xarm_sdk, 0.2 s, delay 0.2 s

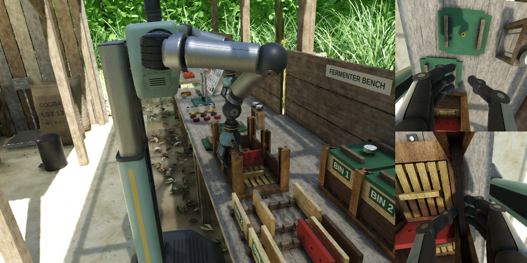R 304 -96 101, -8 -2 -100, -99 -10 8, 12, tips 0 -15 144, 23 15 147, 0 15 147, -23 15 146. L 405 433 218, 0 1 -100, 99 10 0, 24, tips 0 22 145, 23 -20 147, 0 -20 147, -23 -20 147. Base. Camera 152 -1165 690, 2 93 -38, 99 -6 -8
right.set_servo_cartesian([304.3, -95.8, 100.7, 175.2, -0.5, -84.1])
right.set_gripper_position(83)
right.move_thumb(0.0, -15.3, 144.5)
right.move_index(23.0, 14.7, 146.6)
right.move_middle(0.0, 14.7, 146.7)
right.move_ring(-23.0, 14.8, 146.1)
left.set_servo_cartesian([404.7, 433.2, 218.1, 179.9, -0.4, 96.0])
left.set_gripper_position(162)
left.move_thumb(0.0, 21.8, 144.9)
left.move_index(23.0, -19.8, 146.7)
left.move_middle(0.0, -19.8, 146.7)
left.move_ring(-23.0, -19.9, 146.8)
base.move(0.0, 0.0, 0.0)

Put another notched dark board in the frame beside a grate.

right.set_servo_cartesian([305.1, -96.4, 164.7, 175.2, -0.5, -84.1])
right.set_gripper_position(136)
right.move_thumb(0.0, -19.3, 144.5)
right.move_index(23.0, 18.7, 146.6)
right.move_middle(0.0, 18.7, 146.7)
right.move_ring(-23.0, 17.5, 146.1)
left.set_servo_cartesian([404.8, 433.1, 218.2, 179.8, -0.5, 95.9])
left.set_gripper_position(159)
left.move_thumb(0.0, 21.7, 144.9)
left.move_index(23.0, -20.6, 146.8)
left.move_middle(0.0, -20.6, 146.8)
left.move_ring(-23.0, -20.6, 146.8)
base.move(0.1, -0.1, 0.0)
